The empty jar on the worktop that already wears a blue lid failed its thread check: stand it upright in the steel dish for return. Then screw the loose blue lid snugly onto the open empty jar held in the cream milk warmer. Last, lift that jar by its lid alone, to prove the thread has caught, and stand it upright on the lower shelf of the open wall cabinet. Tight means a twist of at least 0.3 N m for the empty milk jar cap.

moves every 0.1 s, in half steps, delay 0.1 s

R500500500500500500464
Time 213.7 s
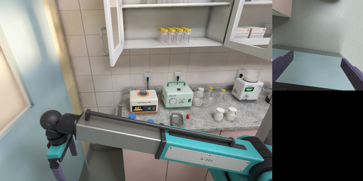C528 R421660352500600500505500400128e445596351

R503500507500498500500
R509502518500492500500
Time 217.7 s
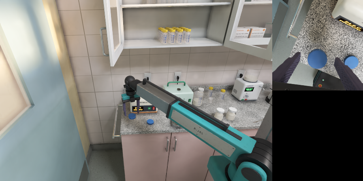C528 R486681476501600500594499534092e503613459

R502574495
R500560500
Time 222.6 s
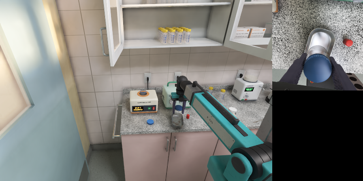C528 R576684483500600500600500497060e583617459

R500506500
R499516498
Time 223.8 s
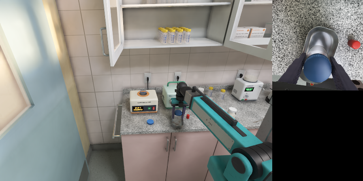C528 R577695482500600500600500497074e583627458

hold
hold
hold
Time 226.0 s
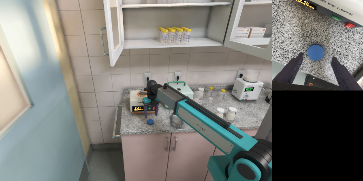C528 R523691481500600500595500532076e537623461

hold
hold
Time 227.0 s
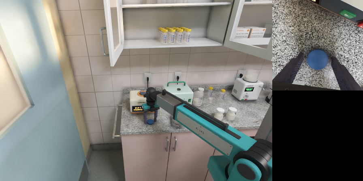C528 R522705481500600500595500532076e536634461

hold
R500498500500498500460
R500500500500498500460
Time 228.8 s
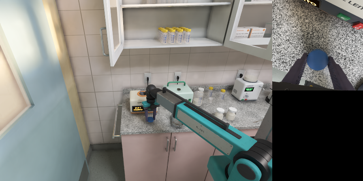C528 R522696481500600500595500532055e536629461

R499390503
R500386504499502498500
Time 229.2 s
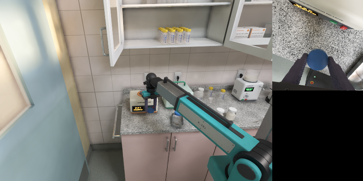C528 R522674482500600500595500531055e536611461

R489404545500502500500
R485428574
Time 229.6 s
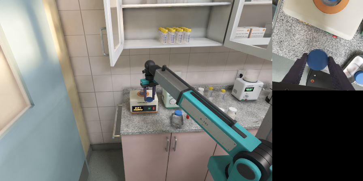C528 R519656493500600500595500530055e533593471

R475490610500502500500
R475498605500502500500
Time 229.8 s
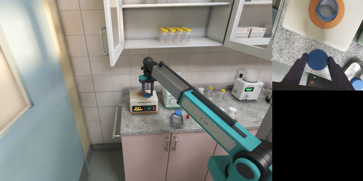C528 R517654504500600500596500529055e530591481

R479500595
R484502568503502501500
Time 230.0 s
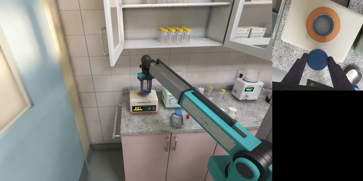C528 R514654515501600499596500528055e527590493

R490500543
R495500518
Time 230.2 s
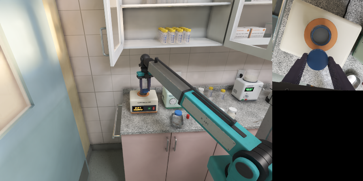C528 R513654522500600499596500528055e525590500

R498498505
R500500500
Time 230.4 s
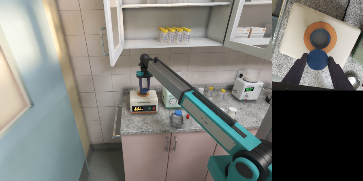C528 R512654523500600500596500528055e524590502

hold
hold
R496502511
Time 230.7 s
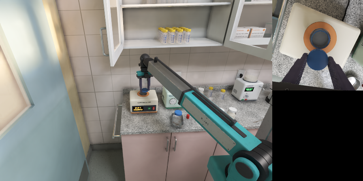C528 R512654523500600500596500528055e524590502

R493504523
R489508541
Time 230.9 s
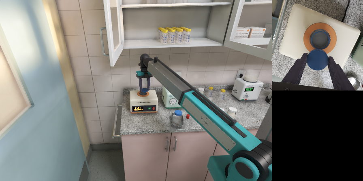C528 R512654524500600500596500528055e524590503

R487510551
R488510548
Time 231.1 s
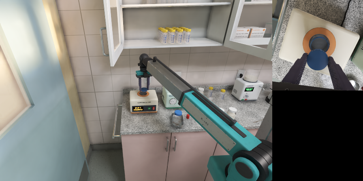C528 R511655529500600500596500528055e523590506

R492508535
R497506517
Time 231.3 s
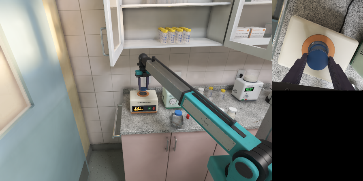C528 R510656534500600500596500528055e522591512

R500508504
R500510500
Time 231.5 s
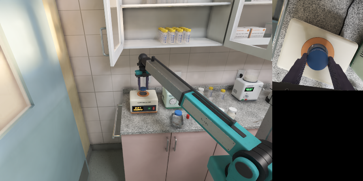C528 R509657535500600500596500528055e521592514

R499510498
R499510498
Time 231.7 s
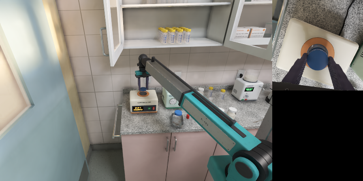C528 R509658535500600500596500528055e521593514

R500510500
R500510500
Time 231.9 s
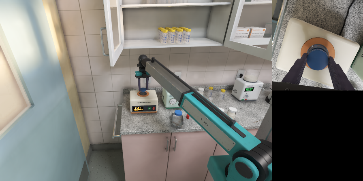C528 R509659535500600500596500528055e521594513

R500508500
hold
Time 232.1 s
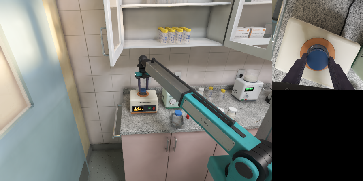C528 R509660535500600500596500528055e521595513

hold
R500502500500538500500
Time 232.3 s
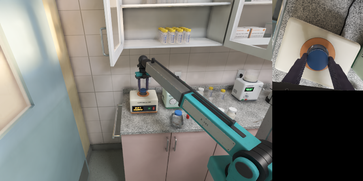C528 R509660535500600500596500528055e521595513

R500504500500574500500
R498504501500592500500
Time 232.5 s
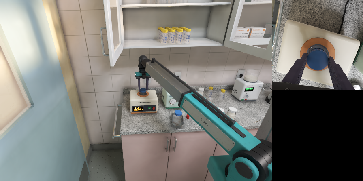C528 R509660535500600500599500511055e521595513

R498506501500592500500
R498506501500594500500
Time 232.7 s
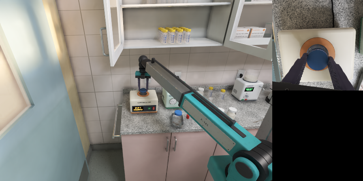C528 R509660535500600500598500479055e521595513

R500508500500594500500
R498510501500594500500
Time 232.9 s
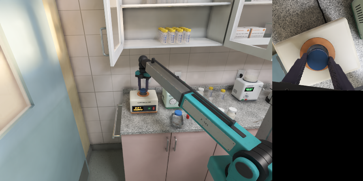C528 R509660535500600500585500448055e521595514

R498510501500594500500
R498512501500594500500
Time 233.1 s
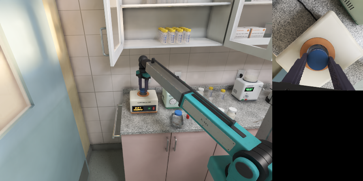C528 R509660535500600500564500423055e521595514

R498514501500594500500
R498514501500594500500
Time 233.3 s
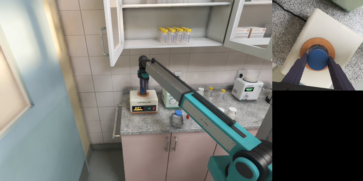C528 R509660535500600500535500406055e521595514

R498516501500594500500
R500518500500594500500
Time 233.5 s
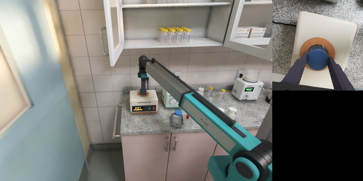C528 R509660535500600500503500400055e521595514

R501518502500594500500
R503518501500594500500
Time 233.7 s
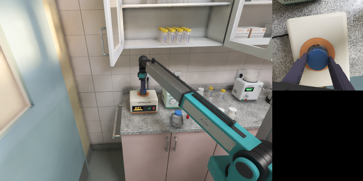C528 R509660535500600500470500405055e521595514

R503520501500594500500
R505520502500594500500
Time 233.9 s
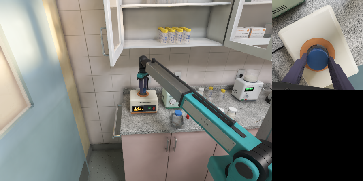C528 R510660535500600500440500420055e521596514

R505520502500594500500
R504522500500594500500
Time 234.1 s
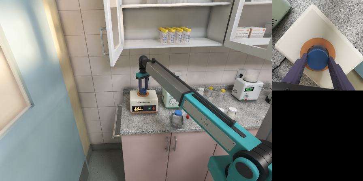C528 R510660535499600500418500443055e522596514

R504522500499594498500
R507524501499594498500
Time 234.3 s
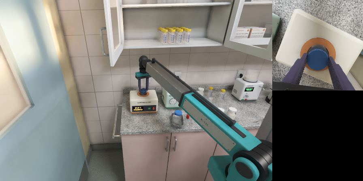C528 R510661535499600501404500473055e522596513

R509524500500594500500
R509524500500594500500
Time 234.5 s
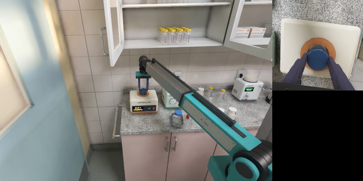C528 R510661535499600501400499506055e522596513

R509526500497594499500
R510526502497594499500
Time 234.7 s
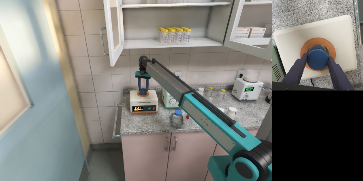C528 R510661535499600501408499538055e522596513

R510526502499594498500
R510526502499594498500
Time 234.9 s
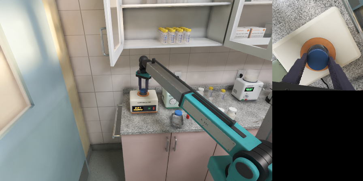C528 R510661535499600501425499566055e522596513

R510528502499594498500
R510528502499592498500
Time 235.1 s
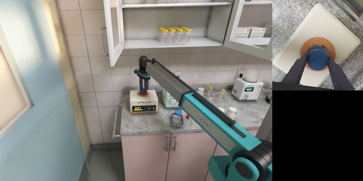C528 R510661535499600501450499587055e522596513

R510530502499590498500
R510532502499590498500
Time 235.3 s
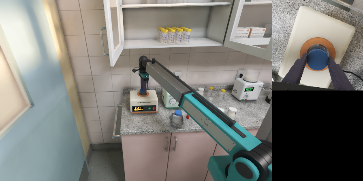C528 R510661535499600501480499598055e522596513

R512532501499592498500
R512530501499592498500
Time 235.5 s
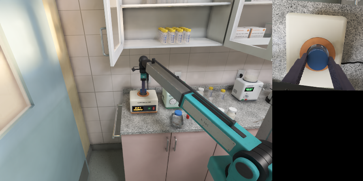C528 R510661535499600501510499599055e522596514

R511528499499594498500
R511526499498594496500
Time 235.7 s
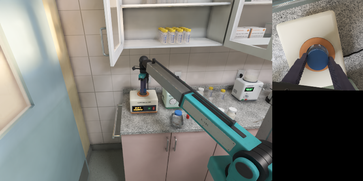C528 R510661535498600501540500592056e522596514

R509522500498574496500
R507520501498540496500
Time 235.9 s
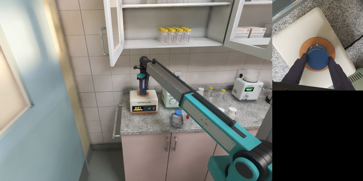C528 R510662535498600500566501575055e523597513

R508520503
hold
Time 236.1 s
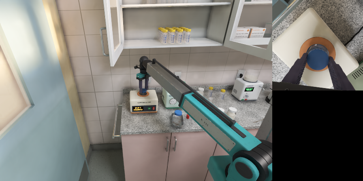C528 R510662535498600500573501568055e523597513

hold
R508520503500504496500
R508522503500508496500
R508524503500512496500
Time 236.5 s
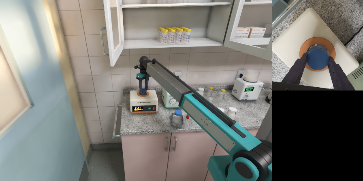C528 R510662535498600500573501568055e523597513

R508526503500514496500
hold
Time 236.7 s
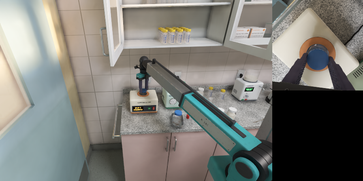C528 R510662535498600500575501566055e523597513

hold
hold
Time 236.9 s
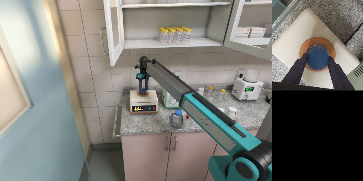C528 R510662535498600500577501564055e523597513

R505512502
R502502499498504496517
R500500500
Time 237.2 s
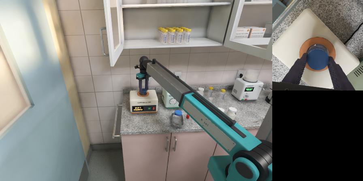C528 R510662535499600500577501563055e523597513

hold
hold
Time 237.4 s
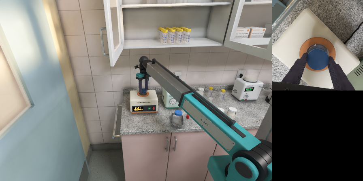C528 R510662535499600500578501562056e523596513

R500500500502500499500
R500500500507500505500
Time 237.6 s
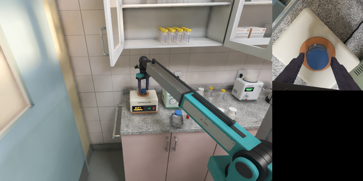C528 R510662535500600500578500562072e522596513

R498498501514498511500
R498498501521496516500
